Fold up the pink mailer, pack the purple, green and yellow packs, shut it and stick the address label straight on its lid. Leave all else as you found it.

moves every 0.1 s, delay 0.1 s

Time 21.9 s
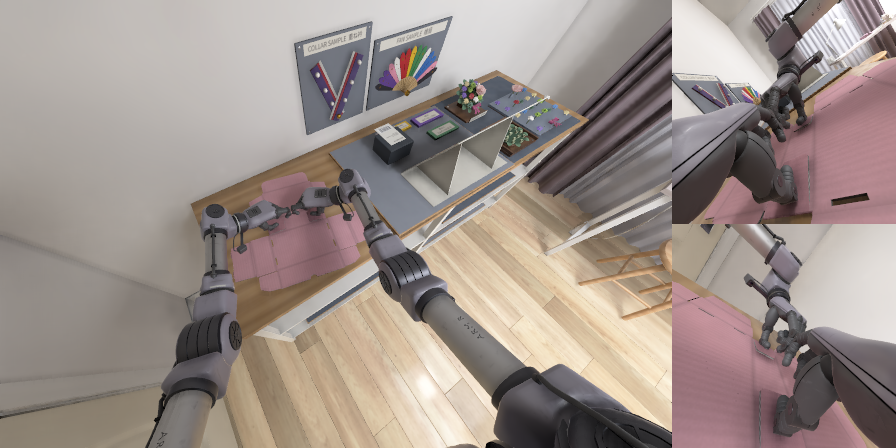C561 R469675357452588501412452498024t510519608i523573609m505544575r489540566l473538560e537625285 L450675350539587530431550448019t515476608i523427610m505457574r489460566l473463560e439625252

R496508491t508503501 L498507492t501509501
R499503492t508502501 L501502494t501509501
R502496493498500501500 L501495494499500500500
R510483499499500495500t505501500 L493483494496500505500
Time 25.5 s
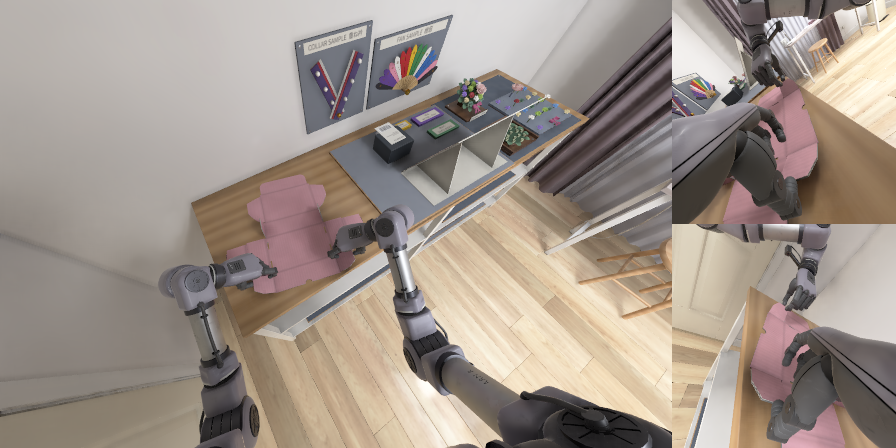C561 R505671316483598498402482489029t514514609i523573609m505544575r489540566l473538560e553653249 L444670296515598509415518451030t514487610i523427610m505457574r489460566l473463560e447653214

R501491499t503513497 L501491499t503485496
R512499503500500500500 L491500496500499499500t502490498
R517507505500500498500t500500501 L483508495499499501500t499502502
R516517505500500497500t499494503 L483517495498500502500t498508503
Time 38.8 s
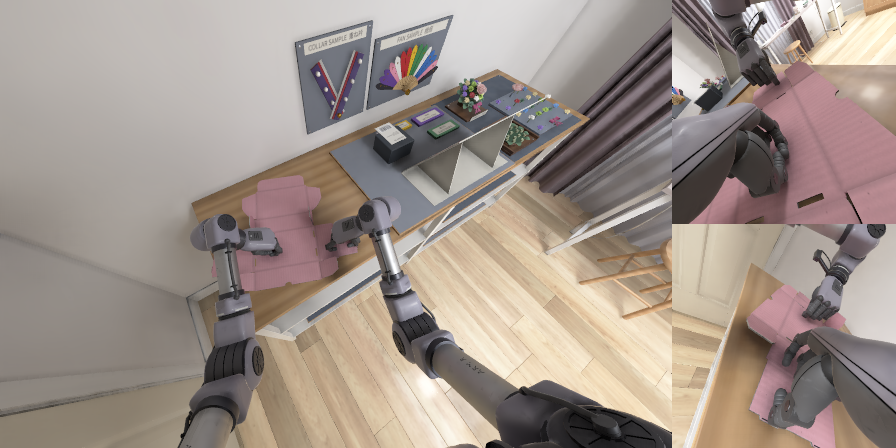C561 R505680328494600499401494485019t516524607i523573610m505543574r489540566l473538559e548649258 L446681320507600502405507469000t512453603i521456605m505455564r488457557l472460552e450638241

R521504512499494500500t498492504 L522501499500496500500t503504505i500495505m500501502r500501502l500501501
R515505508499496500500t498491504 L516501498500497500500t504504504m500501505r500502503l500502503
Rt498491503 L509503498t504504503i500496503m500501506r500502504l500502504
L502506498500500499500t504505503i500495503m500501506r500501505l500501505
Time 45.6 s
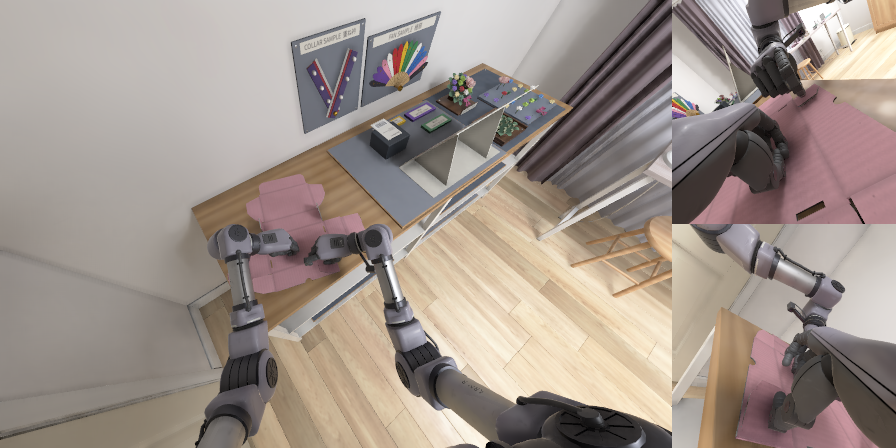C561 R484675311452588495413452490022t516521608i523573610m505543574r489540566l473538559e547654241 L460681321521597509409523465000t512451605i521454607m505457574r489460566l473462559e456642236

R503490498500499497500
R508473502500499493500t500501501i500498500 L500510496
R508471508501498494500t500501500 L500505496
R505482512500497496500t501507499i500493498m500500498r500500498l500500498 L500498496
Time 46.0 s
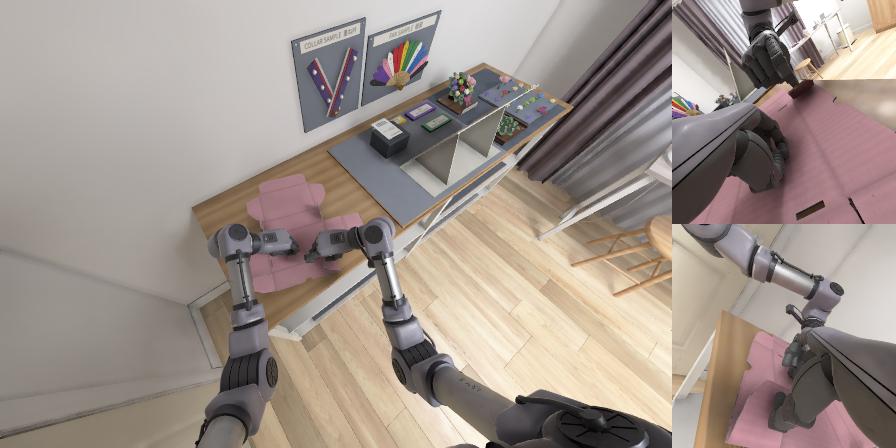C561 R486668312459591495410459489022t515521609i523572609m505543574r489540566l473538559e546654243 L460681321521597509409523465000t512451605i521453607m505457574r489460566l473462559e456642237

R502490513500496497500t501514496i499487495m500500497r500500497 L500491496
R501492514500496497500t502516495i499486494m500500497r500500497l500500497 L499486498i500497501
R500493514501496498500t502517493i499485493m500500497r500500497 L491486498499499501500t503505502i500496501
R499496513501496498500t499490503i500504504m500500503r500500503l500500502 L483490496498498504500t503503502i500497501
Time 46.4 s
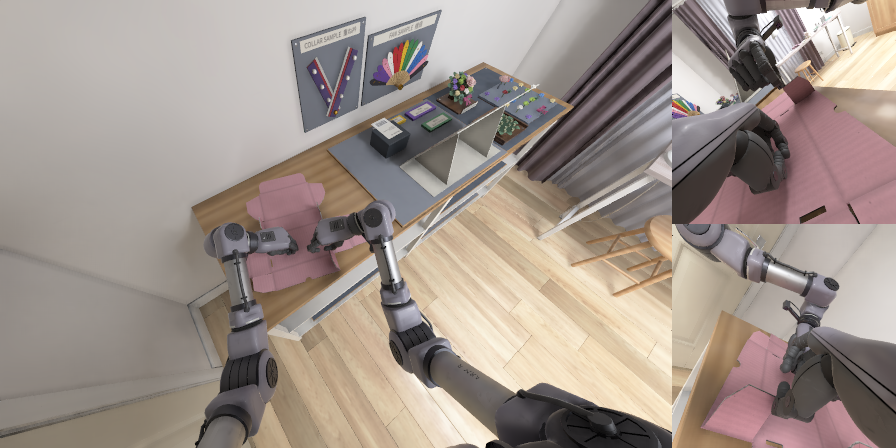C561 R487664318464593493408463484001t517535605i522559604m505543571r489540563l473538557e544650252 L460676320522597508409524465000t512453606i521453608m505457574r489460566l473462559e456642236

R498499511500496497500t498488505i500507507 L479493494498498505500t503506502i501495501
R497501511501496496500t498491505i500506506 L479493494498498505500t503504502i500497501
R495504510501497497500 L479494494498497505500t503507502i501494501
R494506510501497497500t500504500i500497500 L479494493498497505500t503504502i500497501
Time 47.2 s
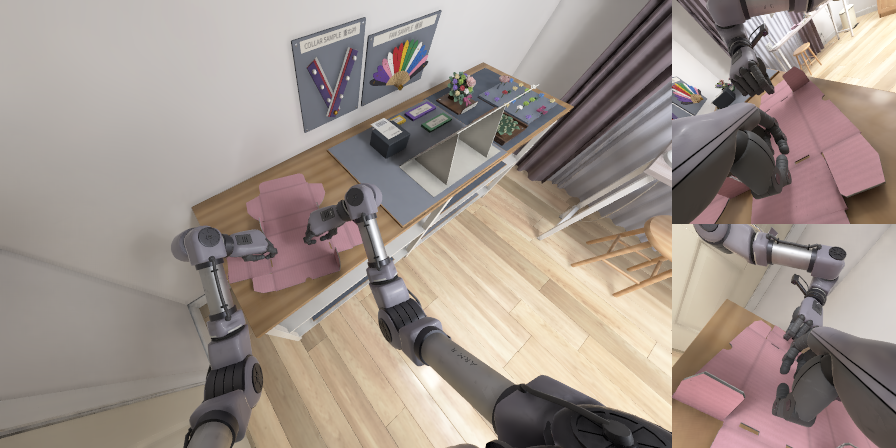C561 R484667326473596492408472474004t516532608i522560609m505543574r489540566l473538559e538643264 L443671313510599505410511458000t514460608i521447610m505457574r489460566l473462559e448643233

R495520505501498497500t500502501i500497501m500500501r500500501l500500501 L485501484500498500500t501504500i500496500
R497523503t500503500i500496500 L485501483500497500500t501501500i500499500
R499516501t500504500i500495500 L485501481500497500500t500504500i500496500
R500506500501500500500t500504500i500495500 L488502480500497500500t500501500i500499500
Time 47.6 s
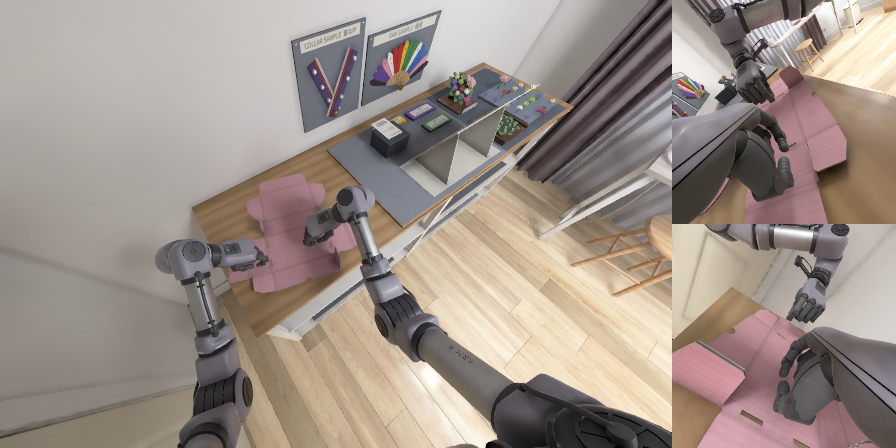C561 R481676328477597492408475471000t516536608i522555609m505543574r489540566l473538560e535641266 L436671305509599505412510454000t515464608i522443610m505457574r489460566l473462559e443647227

Ri500496500 L496510475500497499500t500505500i500496500
Rt500504500 L504516472500496499500t500507500i500493500
Rt500504500 L506513480t500510500i501490500
Rt500502500 L503505493t500511501i501489500
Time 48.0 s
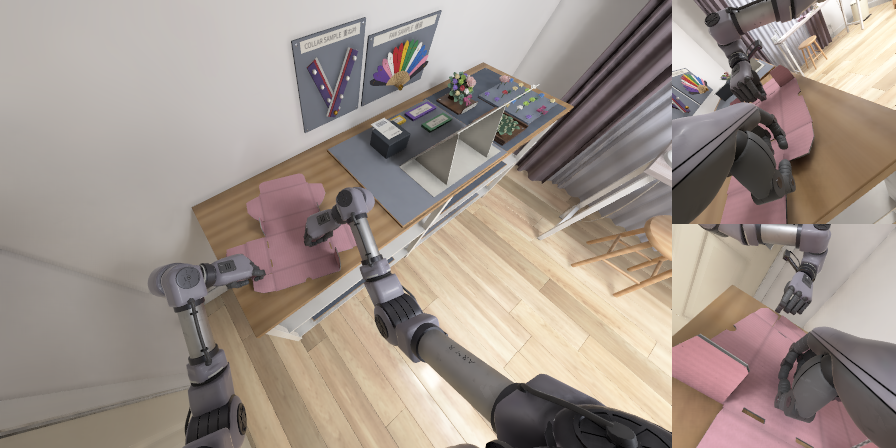C561 R481676328477597493408476470000t516540609i521551610m505543574r489540566l473538560e535641266 L435675294509599505414511449008t515470608i522437610m505457574r489460566l473462559e440651214

Rt500502498i500496498m500500498r500500498l500500498 Lt500509502i501492500
Rm500500497r500500497l500500497 Lt500505500
Rm500500497r500500497 L500500500
R499501499m500500497r500500497l500500498
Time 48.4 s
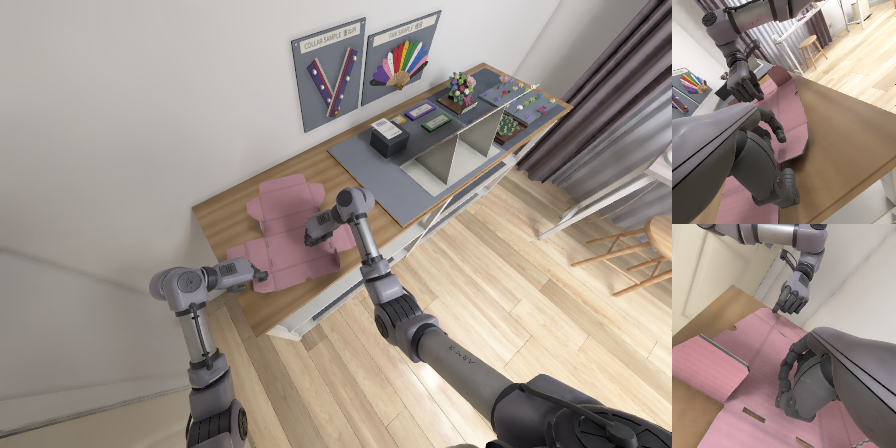C561 R481676328477597493408476470000t515540608i521550609m505544572r489540564l473538558e535641266 L435676294509599506414511449023t515480609i523427610m505457574r489460566l473462559e441652212

R493505497m500500497l500501498
R488510494r500501498 L500501500
R491512494 L503506501
R497512496m500500499r500501499l500500499 L507512502
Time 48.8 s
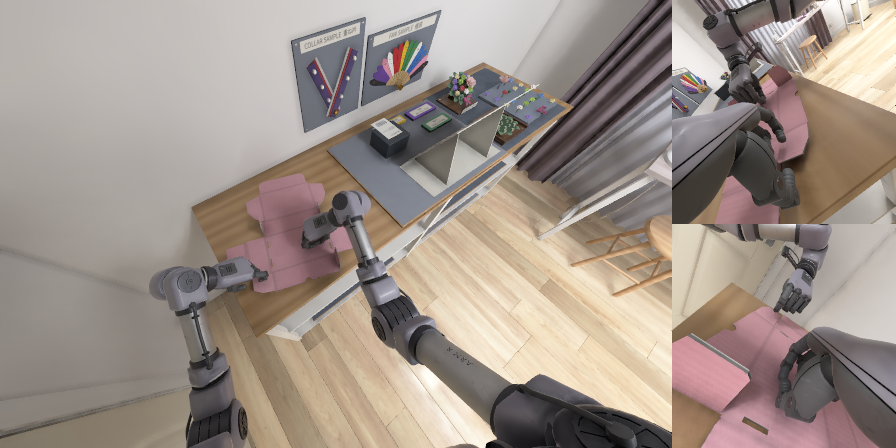C561 R479678327477597493408476470000t515540608i521550609m505544569r489540562l473538556e533641264 L435676294509599506414511449023t515480608i523427610m505457574r489460566l473462559e441652213

R501512498 L508512502
R501515497 L505509501
R500516496i500498499 L509505502
L515502504
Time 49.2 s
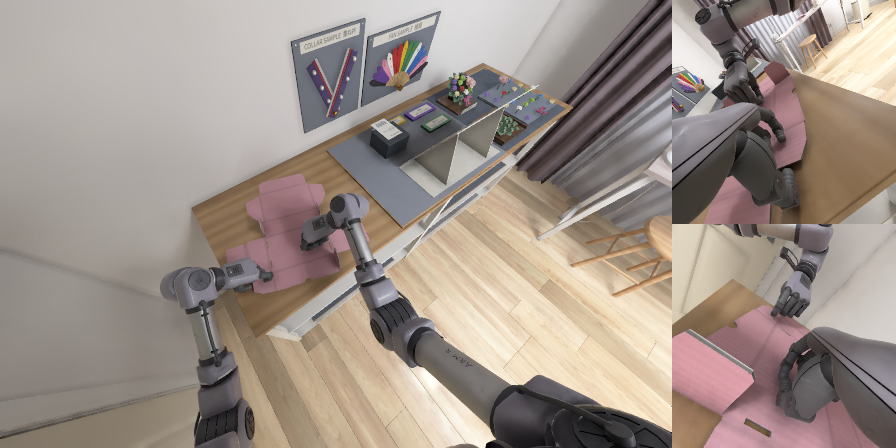C561 R478680327478597494407477470000t516541607i521550609m505544568r488541561l473538555e533642263 L438680295509599506414511449023t515480608i523427610m505457574r489460566l473462559e445653213

Rt500500501 L512501502
R500515496 L509501501
Ri500498499 L508497500
L508492501501500497500t501496499
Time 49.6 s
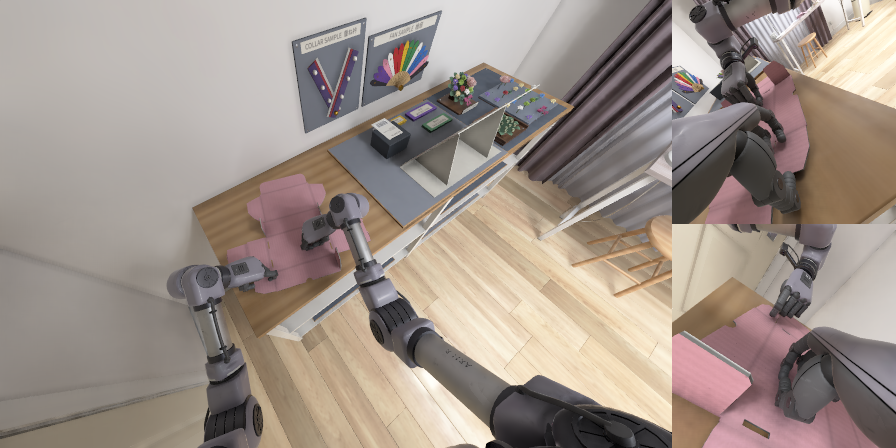C561 R478680327479598495407478471000t517540607i521550609m505544568r488541561l473538555e533642263 L441680296508600505414510449026t514483609i523427610m505457574r489460566l473462559e449653214

Rt499500500 L510485502502500495500
L511481502503500494500t502494498
L514480503503500494500t502492498
Ri500499499 L516482504503500495500
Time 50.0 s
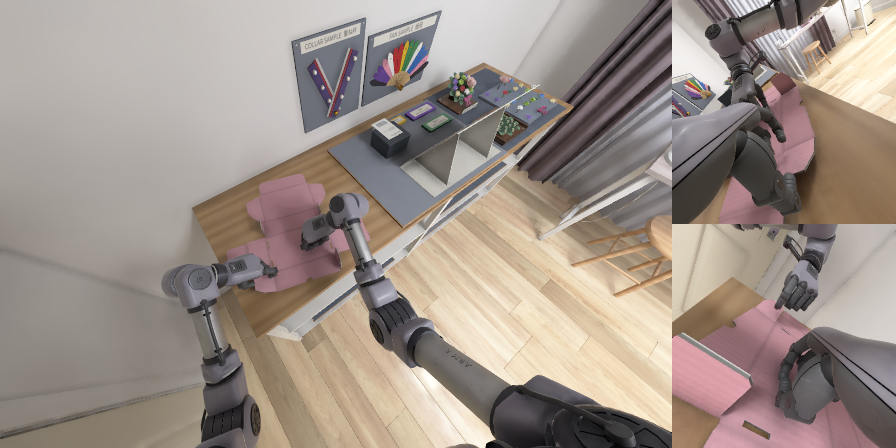C561 R478680327479598495407478471000t516540606i521550609m505544568r488541561l473538555e532642263 L443673297514599508415516450027t515484609i523427610m505457574r489460566l473462559e448653214

L509485501502500496500t502491499
Rt499500501 L498490497
L485497494499500500500
L482506493499500502500
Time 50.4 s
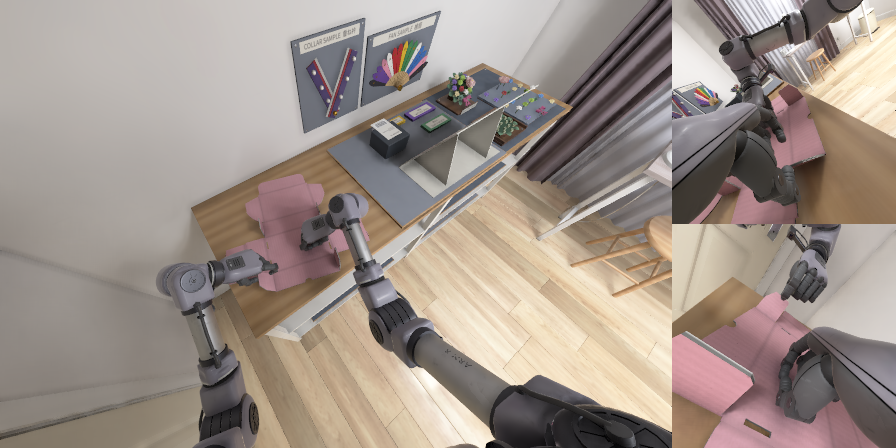C561 R478680327479598495407478470000t516541606i521551609m505544568r488541561l473538555e532642263 L445667297518598511416521450019t517476607i523427610m505457574r489460566l473462559e446652215

L483516493498500503500t499502501
L487523494498500503500t499504501
L492525496498500503500t499505501
L499522498498500503500
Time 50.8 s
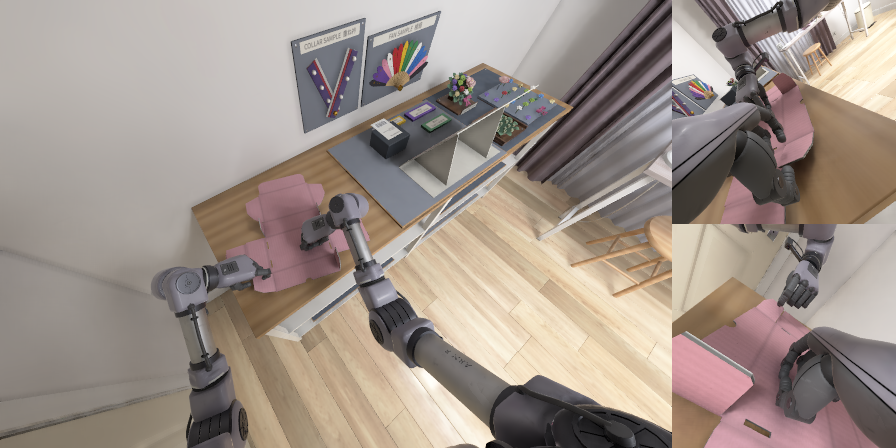C561 R478680327479598495407478470000t516541606i521551609m505544568r488541561l473538555e532642263 L438675295514599508415516450021t516478608i523427610m505457574r489460566l473462559e441652212

L514514503498500503500
L525504507498500504500
Rt499499501 L522492506
L512482503
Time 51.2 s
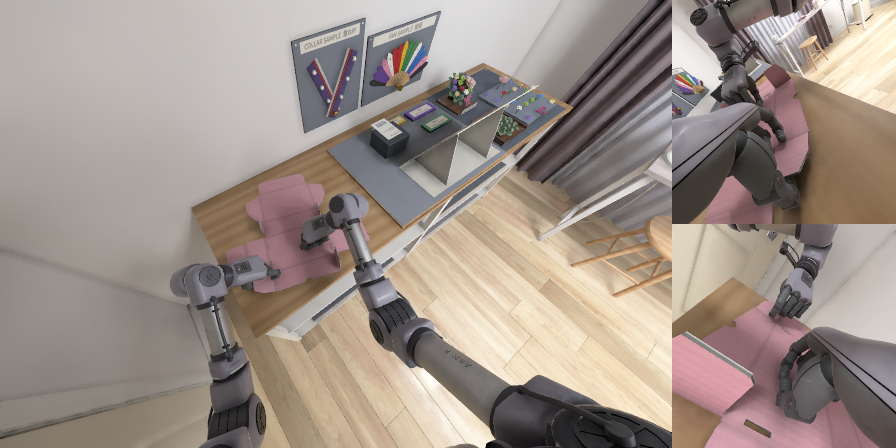C561 R478680327479598495407478470000t516541606i521551609m505544568r488541561l473538555e532642263 L443680297510599505414511449023t516480608i523427610m505457574r489460566l473462559e450653215

Rt499498501 L510479502501500498500
L514481503503500495500
L518485504504500492500
L520489505506500490500
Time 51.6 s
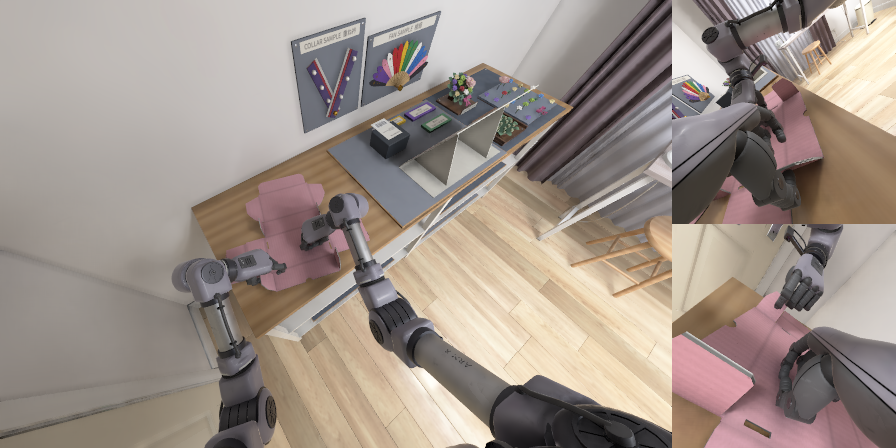C561 R478680327479598495407478471000t516541606i521551609m505544568r488541561l473538555e532642263 L450671299514599508415516450024t515481609i523427610m505457574r489460566l473462559e455652218

L520495505508500487500
L520501504509500485500t500499499
L517508503508500485500
L515514503507500486500
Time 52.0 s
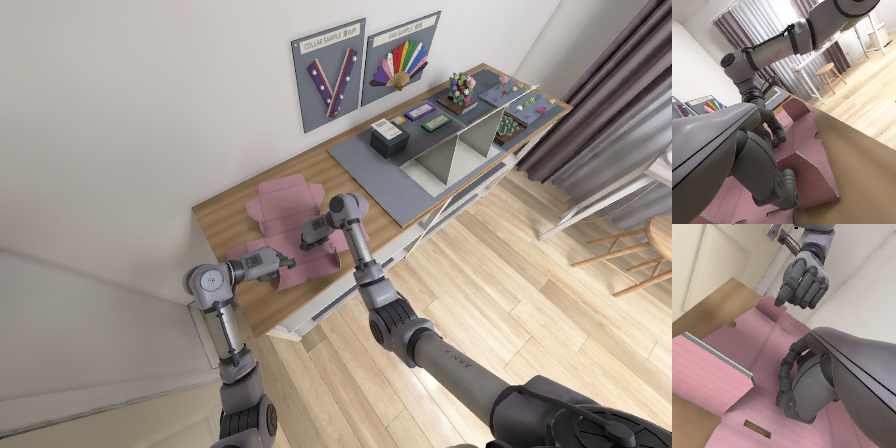C561 R478680327479598495407478471000t516541606i521551609m505544568r488541561l473538555e532642263 L460669303532593519420538453024t515481608i523427610m505457574r489460566l473462559e456653215

L512521502505500490500t500499500
L509524501
L505516500501500499500
hold
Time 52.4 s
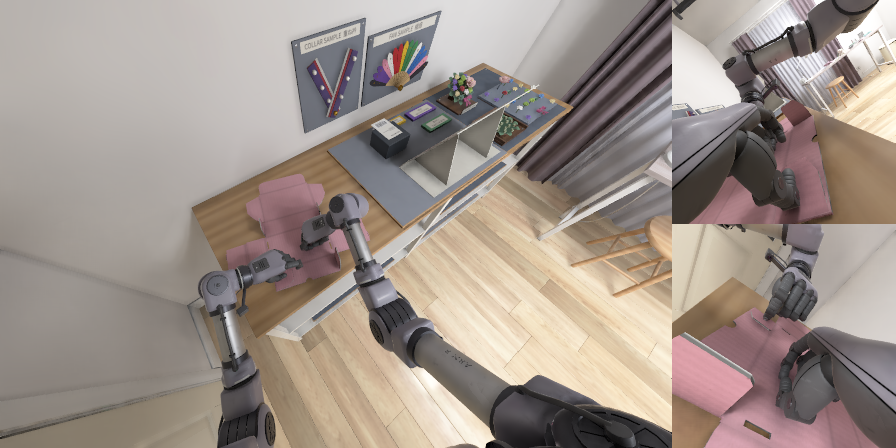C561 R478680327479598495407478471000t516540606i521551609m505544568r488541561l473538555e532642263 L464675304542587525425549456023t516480608i523427610m505457574r489460566l473462559e455654211

L504511498t499499501
L503507498500500498500
L498490497498500502500
R501514495 L490471495496501507500
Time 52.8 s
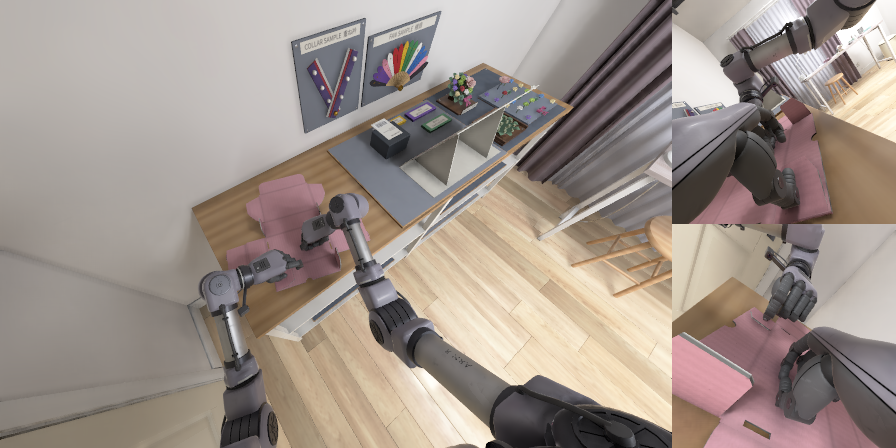C561 R478680327479598495407478471000t516541606i521551609m505544568r488541561l473538555e532642263 L464675304540589524424546454022t515479608i523427610m505457574r489460566l473462559e457654211

R500509495 L477463494493501511500
R500503496 L466471493491500514500t500501500
R500497496 L458483499492501513500
R497492497 L453494507494502510500
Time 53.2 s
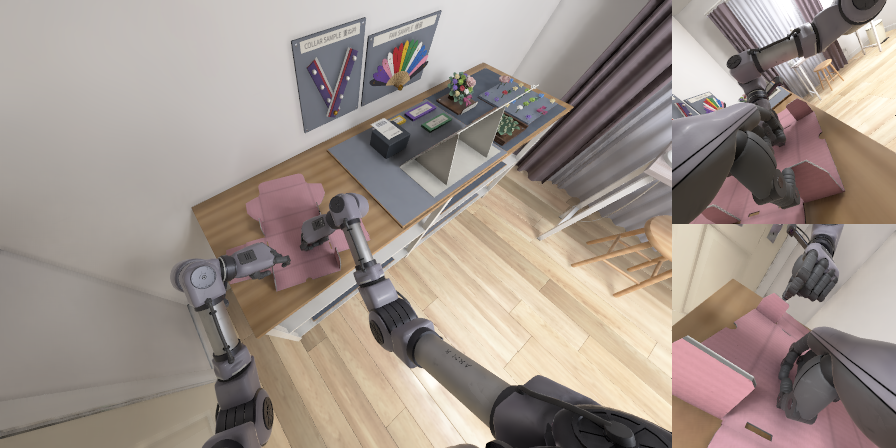C561 R478680326478597494407478470000t514540606i521551609m505544568r488541561l473538555e532642263 L455663302526595515418530451022t515479609i523427610m505457574r489460566l473462559e454652217

R480489495499498503500t502508496i500492495 L451502513496502507500
R465489491498496504500t503516491i499485489m500500499r500500499 L452507515497502506500
R472494492t504518489i499484487m500500497r500501497l500501498 L452515514498502505500
Rt503514492i499488490 L454521512498502504500
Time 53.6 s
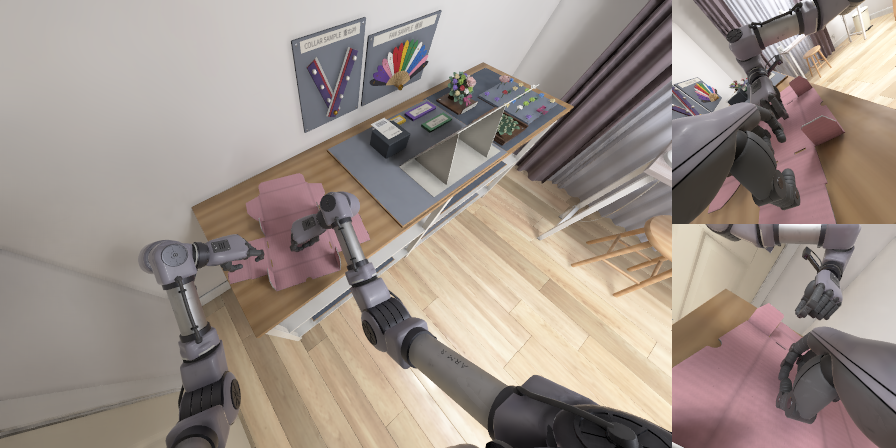C561 R468675323474596491409473468000t514541606i521548608m505544568r488541560l473539555e528640263 L432664307514599507413516452023t515480609i523427610m505457574r489460566l473462559e437646225

Rt502507496i499494495m500500497r500501497l500501498 L457527509499502503500
R501501500t501501499i500498498m500500497r500501498l500501498 L462528507499503503500
Rt501497501i500502501r500501498l500501498 L476517504
R500500500i500502501m500501499r500500499 L492506502
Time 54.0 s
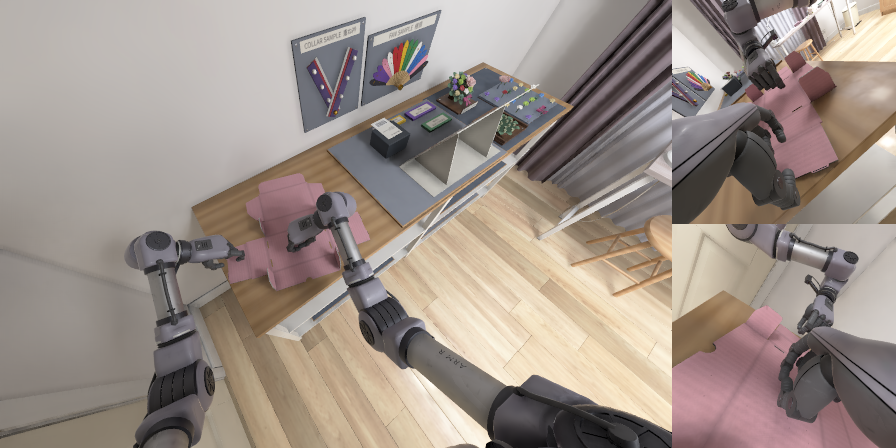C561 R467675323474596491409473468000t514541606i521549608m505544563r488543557l472540552e526639263 L414675310510599504411511456023t515480609i523427610m505457574r489460566l473462559e425639231

Rm500501502r500499501l500499501
Rt501503499i500497498m500500504r500498503l500499503
Rt502511494i499489492l500499503
Rt504519488i499483486m500500501r500500501l500500501
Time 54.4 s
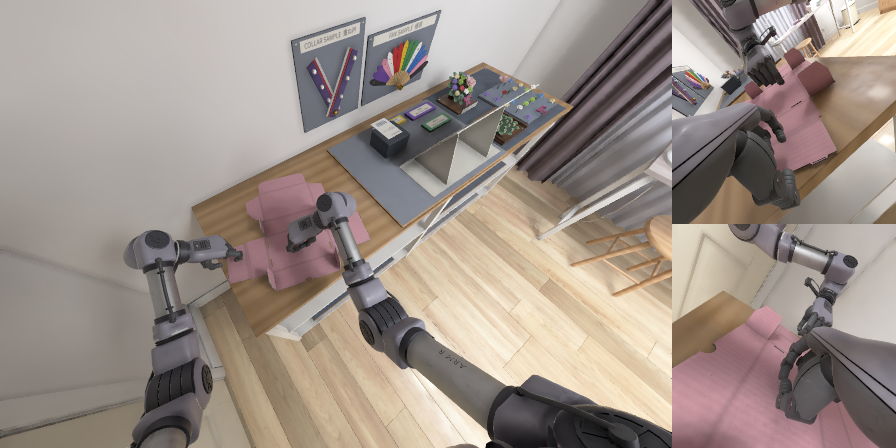C561 R467675323474596491409473468000t515540607i521550608m505544566r488542558l472539553e526639263 L413675310510599504411511456023t515480609i523427610m505457574r489460566l473462559e424638231

Rt503515491i499487489m500500497r500501497l500501498
R500501501t502510494i499491493r500501497
Rt501505497i500495496m500500497
Rt501500500i500499500m500501497r500501498l500501498
Rt500499500i500501500m500501498r500501499
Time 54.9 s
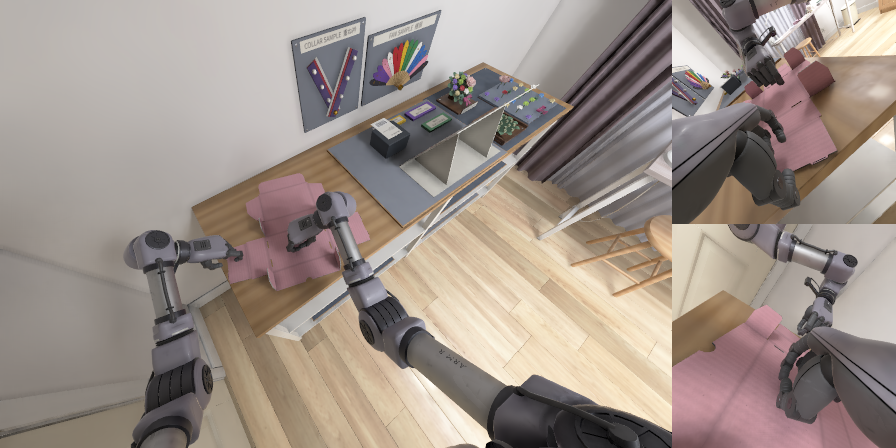C561 R467676323474596491409473468000t515540606i521550608m505544563r488542556l472540552e526639263 L413675311510599504411511456023t515480609i523427610m505457574r489460566l473462559e424638231

Rm500500502r500500501l500499501
R500503500m500499504r500499503l500498503 L501503500
R500509500t501508496i499493495m500499505r500498504 L501509499500499500500
R500513500500499500500t503516491i499486489r500499503 L502513499
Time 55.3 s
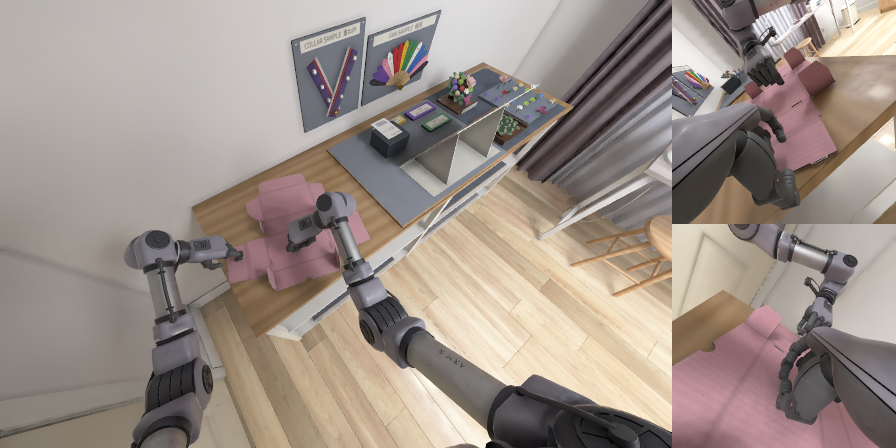C561 R467676323474596491409473468000t515539607i521551608m505544563r488543556l472540551e526639263 L413675311510599504411511456023t515480609i523427610m505457574r489460566l473462559e425638231

R500514499t504519488i499483486m500501500r500501500l500500499 L502513499
R500512499t503515492i499486490m500500497r500501497l500501498 L501509500
R500513497t502508496i499492495m500500497
R500515497t502502498i500497498m500500497r500501498l500501498 L504502501
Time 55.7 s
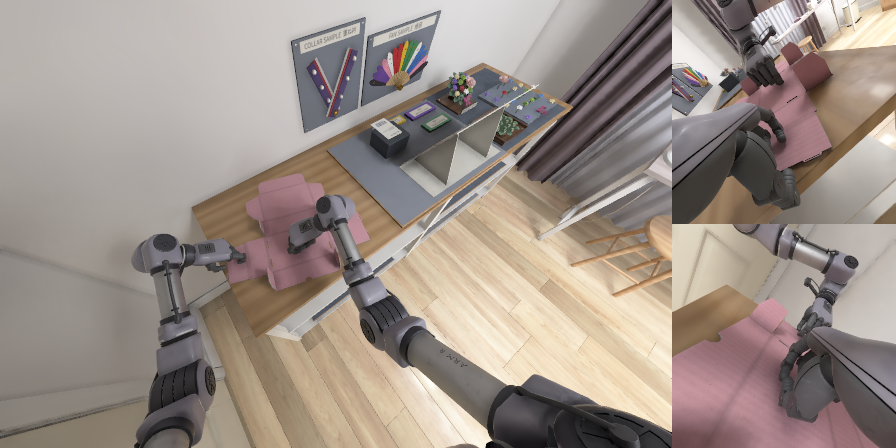C561 R467680323475596491410473467000t513543605i521549607m505544565r488542558l472539552e526639263 L414680310510599505411511455023t516480608i523427610m505457574r489460566l473462559e425639231

R500515496t501496501i500502501m500500497r500501498l500501498 L512502503
Rt500494502i500503502m500501498r500501499l500501499 L514502504500500500500
Rm500500502r500499501l500499501 L510502502
Rt500495501i500502502m500500504r500498503l500499503 L509500501
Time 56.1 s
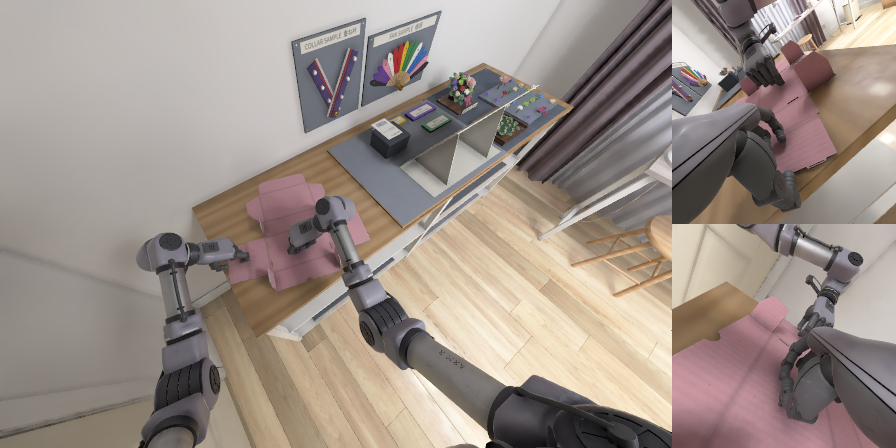C561 R467680323475597493409474467000t514542605i521550607m505544562r488543555l472540550e526639262 L416680311509600504411510455025t515482609i523427610m505457574r489460566l473462559e428639231

Rt500496501m500499505r500498504l500499503 L508495500501500497500t500496499
R502515496r500499503l500499503 L509486501502500496500
Rm500500502r500500502 L512476503502500496500t501493497
L516471504502500495500t501491497
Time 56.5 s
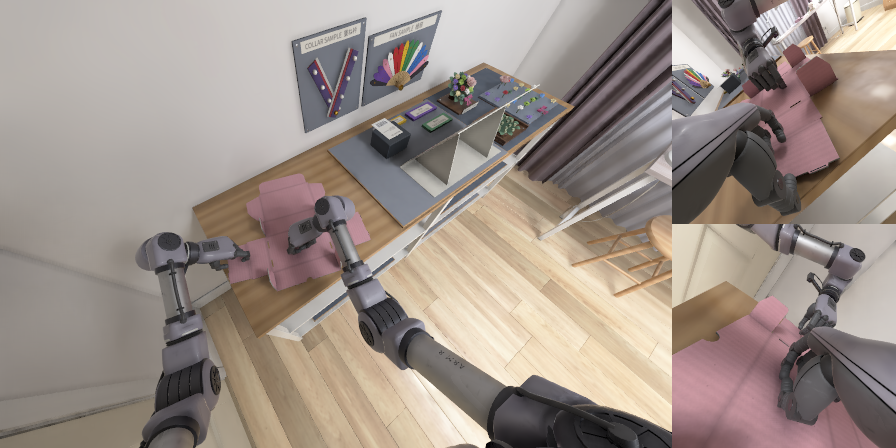C561 R467680323476597493409475467000t514541605i521550607m505544567r488541559l472539553e526639262 L417677312510599505412512455029t514486610i523427610m505457574r489460566l473462559e428640231

Rm500500501r500500501 L520470505502501494500t501490496
L523473506502501495500t502490497
Ri500502502 L523476506502500496500t502491498
L521477506501500497500t500501501
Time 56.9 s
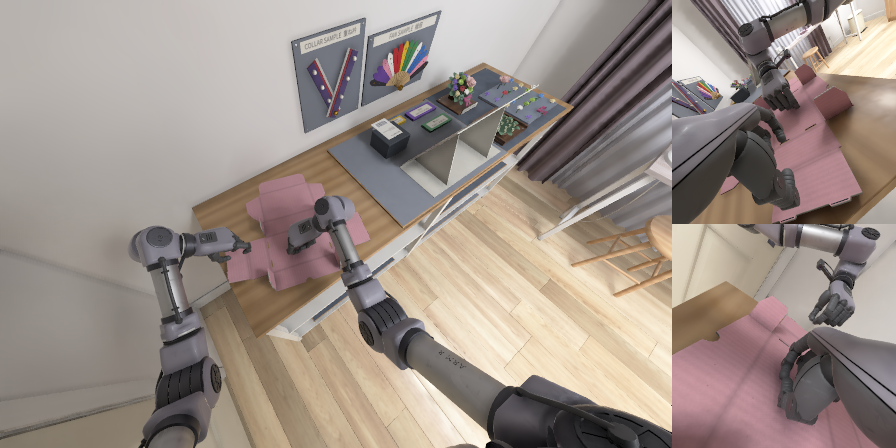C561 R467680323476597493409475467000t514541605i521551607m505544568r488541560l473539554e526639262 L424665314516598508412518456021t515478607i523427610m505457574r489460566l473462559e429639232

L522481506501500497500t499504502
L525485507
L527489508501500498500
L520484506501500498500t500501500
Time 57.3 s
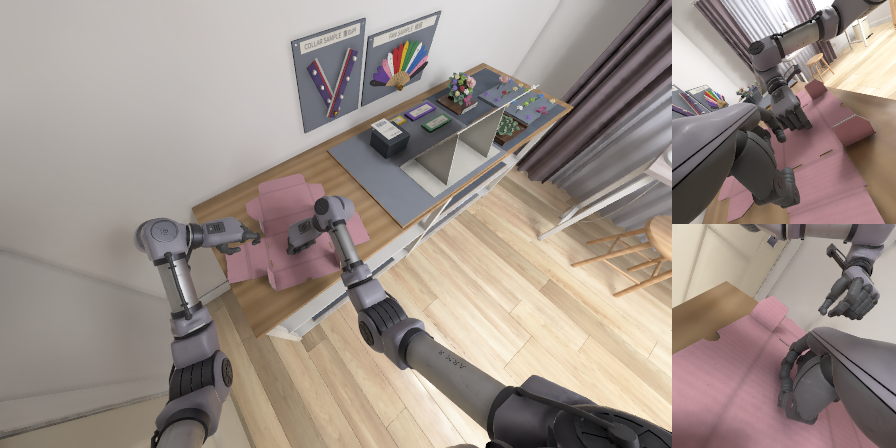C561 R467680323476597493409475467000t514541605i521551607m505544568r488541560l473539554e526639262 L434656317520598510413522456022t515479608i523427610m505457574r489460566l473462559e434639235

L506474500
L504472496
L516481494
L524495484t500499500i500501500
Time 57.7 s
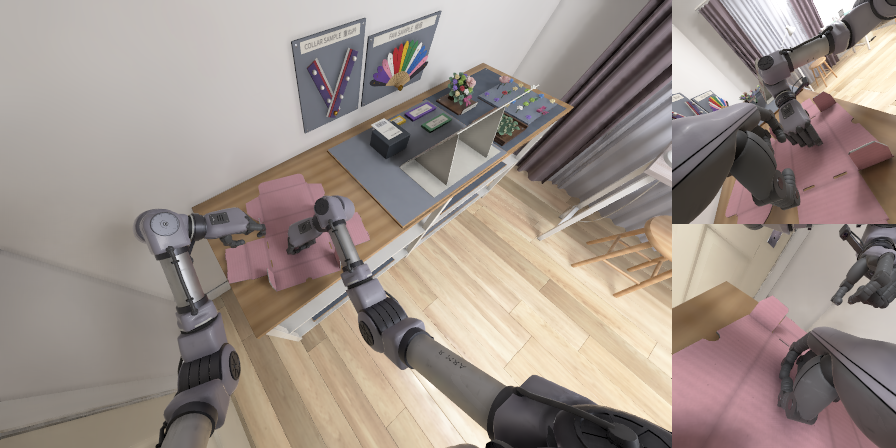C561 R467680323476597493409475467000t514541605i521551607m505544568r488541560l473539554e526639262 L439647319521597511414524456023t515480608i523427610m505457574r489460566l473462559e437638239

L520507467498501499500t501495499i500504499m500500499r500500499l500500499
L515514456t500498500i500501500m500500501r500500501l500501500
L513517454498500498500t500496500i500503500
L510524462498500498500t500496499i500505498m500500499r500500499
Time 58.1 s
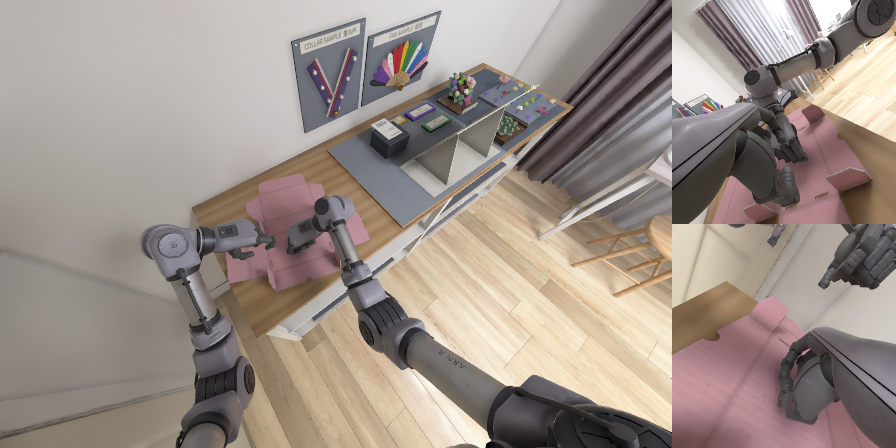C561 R467680323476597493409475467000t514541605i521551607m505544568r488541560l473539554e526639262 L448648307522597510413524456019t516477608i523430609m505457574r489460565l473462559e445645230

L506536474498501499500t500501500i500501500m500500499r500501500
L504533488t500499500i500503500m500500499r500501500
L502518494t500498501m500500501r500500501
Lt500494499i499507498m500500499r500499499l500499499
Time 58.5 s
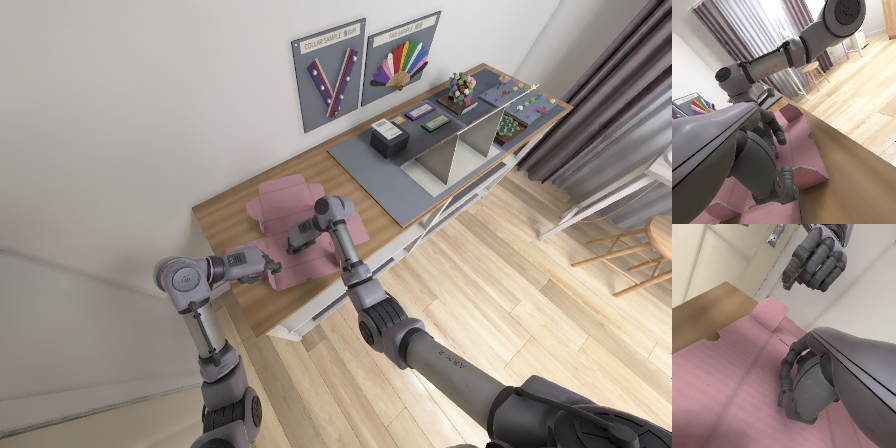C561 R467680323476597493409475467000t514541605i521551607m505544568r488541560l473539554e526639262 L451660296523597508414524456017t516476608i523432609m505457573r489460566l473463559e448652217

Lt500501500i500500501m500500501r500499500l500499500
R502515496 Lt500501500i500500501
Lt501493498i500506498m500500499r500500499l500500499
Lt500500501i500499500m500500501r500501500l500500501
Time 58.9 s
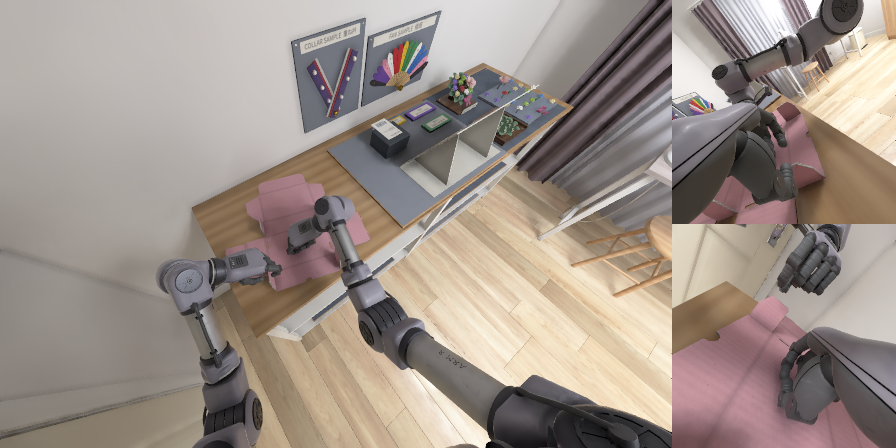C561 R467680323476597493409475467000t514541605i521551607m505544568r488541560l473539554e526639262 L451661295523597508414524456013t516474608i523435609m505457574r489460566l473462559e448652217

Lt500500501m500500501
L501501498m500500501r500500501
hold
hold
